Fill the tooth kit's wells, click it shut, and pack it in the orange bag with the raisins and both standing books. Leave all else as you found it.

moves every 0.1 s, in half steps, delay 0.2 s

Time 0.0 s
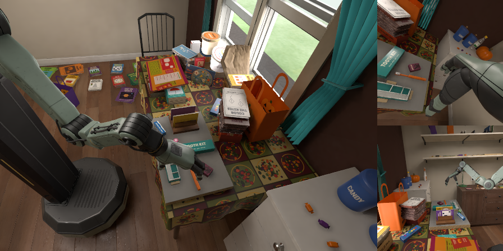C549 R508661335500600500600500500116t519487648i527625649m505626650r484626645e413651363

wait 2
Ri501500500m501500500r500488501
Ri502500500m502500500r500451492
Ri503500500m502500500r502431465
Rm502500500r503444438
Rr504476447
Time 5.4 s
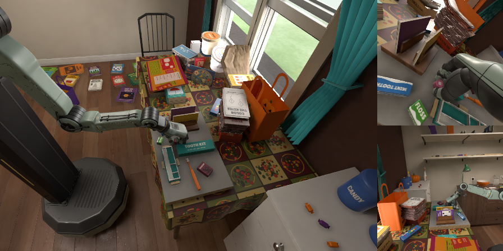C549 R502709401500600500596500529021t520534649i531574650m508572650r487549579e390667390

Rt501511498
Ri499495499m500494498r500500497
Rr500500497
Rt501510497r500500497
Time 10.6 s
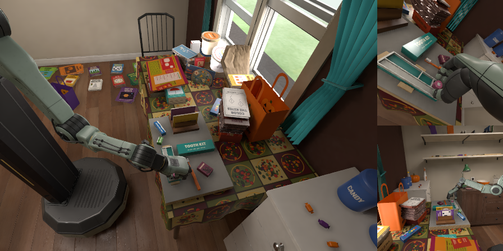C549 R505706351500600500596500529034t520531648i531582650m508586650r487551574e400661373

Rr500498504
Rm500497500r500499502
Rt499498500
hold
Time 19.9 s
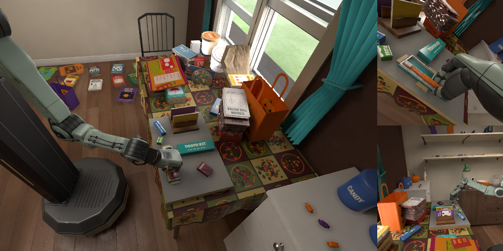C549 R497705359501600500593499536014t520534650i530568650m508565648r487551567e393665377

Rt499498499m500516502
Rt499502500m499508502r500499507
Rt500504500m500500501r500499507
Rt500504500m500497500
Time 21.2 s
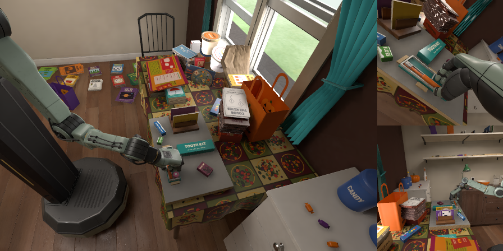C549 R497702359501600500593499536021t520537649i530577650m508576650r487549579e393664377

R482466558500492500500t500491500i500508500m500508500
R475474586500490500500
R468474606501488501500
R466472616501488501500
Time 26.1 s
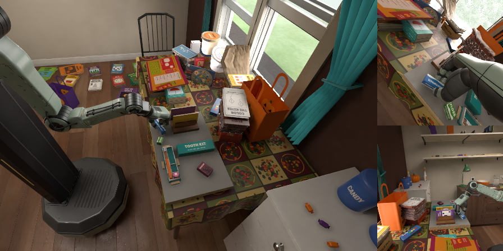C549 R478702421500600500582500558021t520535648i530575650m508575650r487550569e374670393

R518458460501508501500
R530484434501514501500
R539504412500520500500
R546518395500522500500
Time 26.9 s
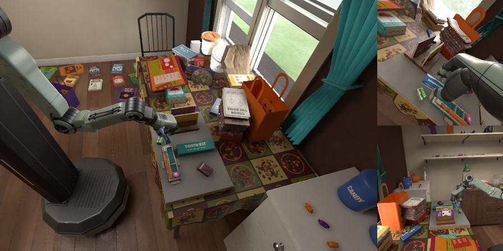C549 R491692392500600501592500538021t520535648i530575650m508575650r487551568e387667387

R518530457499508499500
R507530481499504499500
R502526496
R500516500
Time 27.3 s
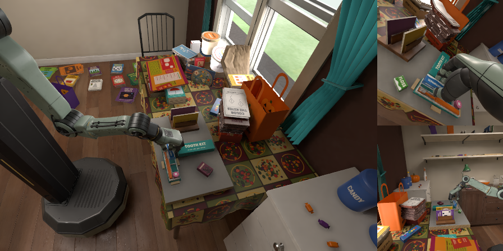C549 R497697379500600501596500529021t520535648i530575650m508575650r487551568e390666384

R499506501497500500500
R500500500
hold
hold
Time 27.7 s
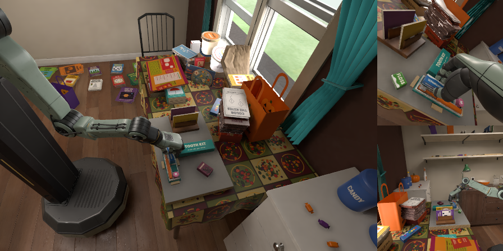C549 R497701378500600500596500528021t520535648i530575650m508575650r487551568e389667384

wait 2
R501502501
R503506503
R503510503
R501512501
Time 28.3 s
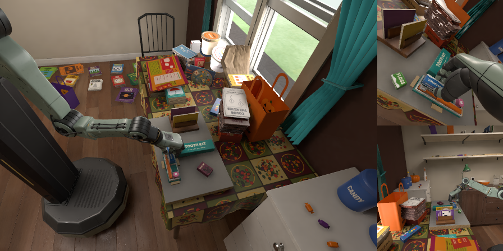C549 R497701379500600500596500528021t520535648i530575650m508575650r487551568e389667384

R499512501
R497512500
hold
hold
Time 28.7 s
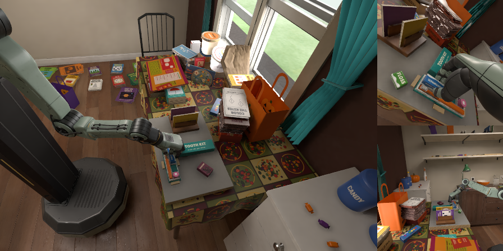C549 R497704379500600500596500529021t520535648i530575650m508575650r487551568e388667384

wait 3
Rt501506499i500497499m500497499
Rt500501500i500499500m500499500
Rt500499500i500501500m500501500
hold
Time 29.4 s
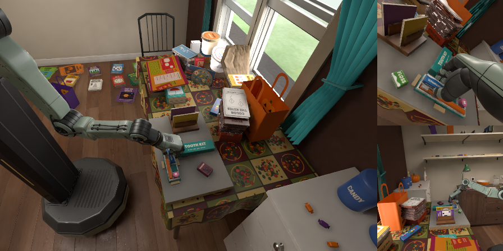C549 R497704379500600500596500529022t520534649i531575650m508575650r487551568e388667385

Ri500501500m500501500
Rt500499500i500501500m500501500
Rt500496500i500505500m500505500r500500501
Rt500495500i500506500m500506500r500498506
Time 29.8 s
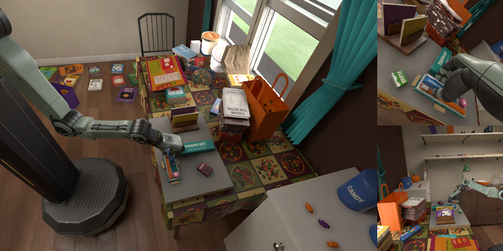C549 R497704379500600500596500529026t520532649i531577650m509577650r487551568e388667385

Rt500498500i500504500m500505500r500499506
Rt500501500r500499507
Rr500499506
Rr500499505
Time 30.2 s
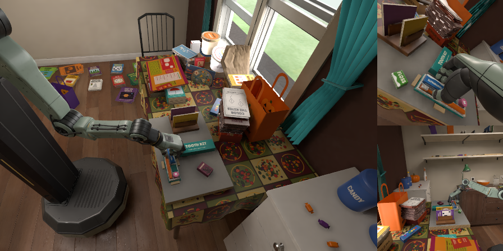C549 R497704379500600500596500529035t519529649i531582650m508582650r487549573e388667385

hold
hold
R500482500500502500500m499500500
R500464503t500499500i500501500m499501500
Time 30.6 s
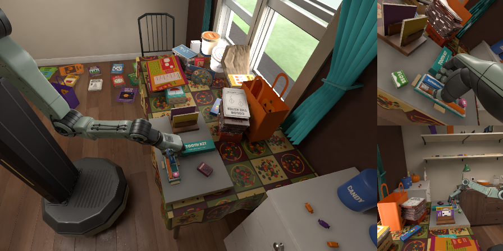C549 R497704379500600500596500529033t520530649i531582650m508582650r487548579e388667385

R492464512500508500500t500496500i500504500m500503500
R480476526500518500500
R465490547500530500500t500498500
R452500564500540500500
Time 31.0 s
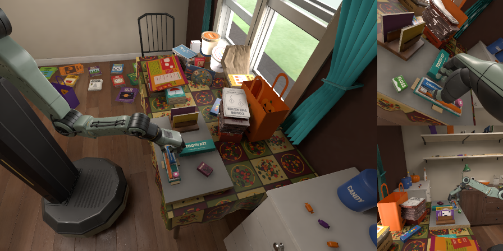C549 R495698382501600500598499521039t519527649i531585650m508585650r487548579e386668386

R448506570500544500500
R451508568500544500500
R463506552500534503500
R477504534500522503500
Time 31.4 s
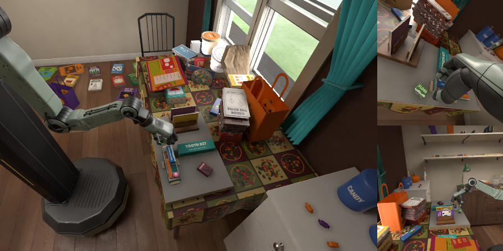C549 R486698394501600500600499493040t519527649i531586650m508586650r487548579e376670391

R489502515
R496502504500502500500
R500500500
hold
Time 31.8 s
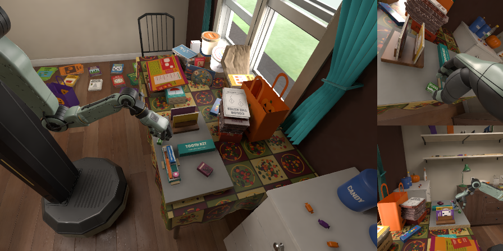C549 R481699400500600500598500479040t519527649i531586650m508586650r487548579e370671393

hold
hold
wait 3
R500516500
R500532500501500501500
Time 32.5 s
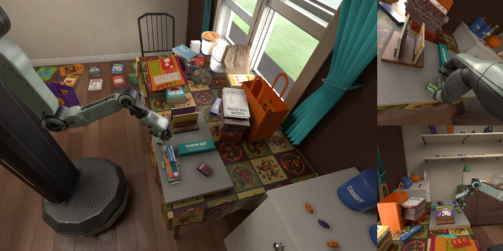C549 R481699400500600500598500479040t519527649i531586650m508586650r487548579e370671393

R499538499
R500532500
R500520500
R500506500
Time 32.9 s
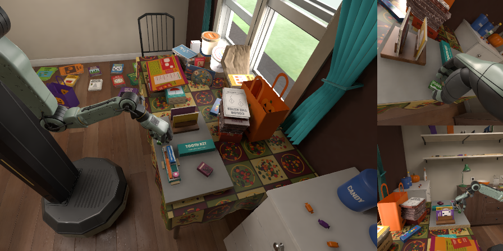C549 R481705400499600500598501479040t519527649i531586650m508586650r487548579e369671393

hold
Rt500503500i500497500m500498500
Rt500506500i500494500m500494500
Ri500494500
Rt500505500i500494500m500494500
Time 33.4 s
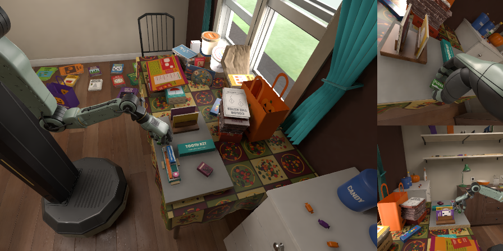C549 R481707400500600500598500479037t520528649i531584650m508584650r487548579e368671393

Rt500504500i500494500m500494500
Rt500504500i500494500m500494500
Rt500499500m500499500
Rt500505499i500497499m500498499
